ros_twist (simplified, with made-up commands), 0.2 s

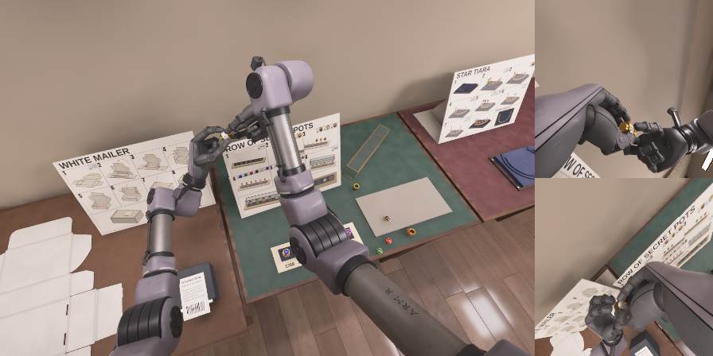R 660 -56 380, 4 89 -46, 36 -44 -82, 11, tips 15 34 124, 22 61 125, 5 60 125, -12 43 56, -28 40 51. L 658 -30 366, 1 -90 43, -94 -16 -31, 18, tips 15 -31 124, 22 -63 125, 5 -63 125, -12 -43 56, -28 -40 51. Base. Head -17 60. Camera 223 -20 877, 47 -15 -87, -30 -96 0

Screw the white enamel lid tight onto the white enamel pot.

right_twist: {linear: {x: 0.000, y: -0.002, z: 0.000}, angular: {x: 0.03, y: -0.03, z: 0.05}}
right_gripper: {position: 0.000}
right_thumb: {thumb_x: 0.000, thumb_y: 0.000, thumb_z: 0.000}
right_index: {index_x: 0.000, index_y: 0.000, index_z: 0.000}
right_middle: {middle_x: 0.000, middle_y: 0.000, middle_z: 0.000}
right_ring: {ring_x: 0.000, ring_y: 0.000, ring_z: 0.000}
right_little: {little_x: 0.000, little_y: 0.000, little_z: 0.000}
left_twist: {linear: {x: 0.000, y: 0.000, z: 0.000}, angular: {x: -0.03, y: 0.04, z: -0.02}}
left_gripper: {position: 0.018}
left_thumb: {thumb_x: 0.000, thumb_y: 0.015, thumb_z: 0.000}
left_index: {index_x: 0.000, index_y: -0.013, index_z: -0.003}
left_middle: {middle_x: 0.000, middle_y: -0.008, middle_z: -0.003}
left_ring: {ring_x: 0.000, ring_y: 0.000, ring_z: 0.000}
left_little: {little_x: 0.000, little_y: 0.000, little_z: 0.000}
cmd_vel: {linear: {x: 0.000, y: 0.000}, angular: {z: 0.00}}
head: {pan: 0.00, tilt: 0.00}
